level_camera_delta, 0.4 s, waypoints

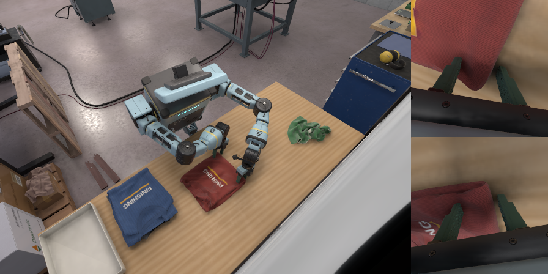R 47 1178 746, -12 96 -26, 77 26 58, 56. L 186 1183 569, -16 97 -20, 76 25 60, 56. Base. Camera 1207, -2 80 60, 100 3 0

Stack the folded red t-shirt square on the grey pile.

R500504499 L499505500500500500500
